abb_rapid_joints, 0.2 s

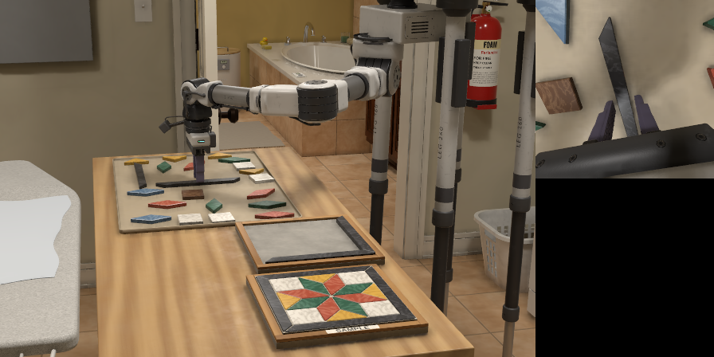R joints -41 90 93 107 91 87 -55, 709 -111 29, 0 0 -100, -21 -98 0, 31. Torso joints 653. Base. Camera 1436 1832 655, -41 -86 -29, -90 43 0
MoveAbsJ [-40.5,89.7,93.0,107.5,91.1,87.1,-54.7], vmax, fine, tool0;
g_MoveTo 31.4;
Set_torso [653.4];
Set_base [0.0,0.0,0.0];

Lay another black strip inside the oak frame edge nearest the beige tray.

MoveAbsJ [-40.5,89.3,93.4,107.4,91.5,86.7,-54.7], vmax, fine, tool0;
